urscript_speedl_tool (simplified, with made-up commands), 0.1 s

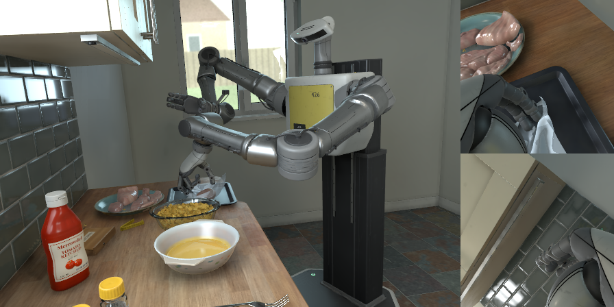R -155 52 1219, -11 -11 -99, -95 -28 14, 104, tips 9 -10 133, 25 112 135, 7 113 135, -11 113 131. L -125 338 1128, 28 89 35, 93 -34 12, 67, tips 12 -8 134, 25 -93 135, 6 -90 135, -11 -43 71. Camera 370, -1 20 98, 100 6 0

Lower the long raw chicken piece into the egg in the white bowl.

right: speedl(in_tool([0.000, 0.000, 0.000, 0.00, 0.00, 0.00]), a=5)
right: rq_move(0)
right: set_thumb([0.000, 0.000, 0.000])
right: set_index([0.000, 0.000, 0.000])
right: set_middle([0.000, 0.000, 0.000])
right: set_ring([0.000, 0.000, 0.000])
left: speedl(in_tool([0.010, -0.046, -0.014, 0.00, 0.00, 0.00]), a=5)
left: rq_move(82)
left: set_thumb([0.000, 0.000, 0.000])
left: set_index([0.000, 0.000, 0.000])
left: set_middle([-0.005, -0.015, 0.010])
left: set_ring([0.000, 0.000, 0.000])
